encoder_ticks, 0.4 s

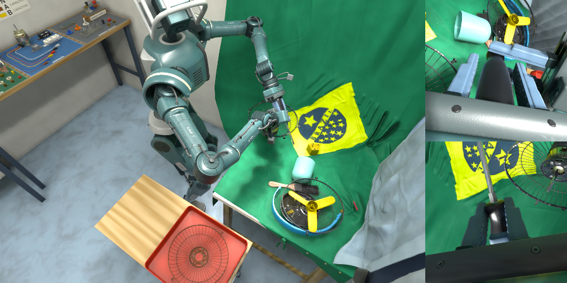R joints 71 55 -85 116 56 -33 -24, 507 -94 1000, 54 61 -58, -78 11 -61, 22. L joints 85 25 -94 106 -127 44 76, 494 -76 1019, 45 -61 -66, -46 -79 42, 46. Torso joints 438. Base. Camera 328 -888 1820, -11 61 -78, 99 14 -4
2856,2677,1077,3371,2681,1676,1769,22,3009,2334,976,3257,601,2550,2911,46,438,0,0,2048

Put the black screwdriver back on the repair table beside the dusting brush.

2856,2677,1078,3372,2681,1676,1770,0,3011,2339,977,3267,601,2554,2913,50,438,0,0,2048
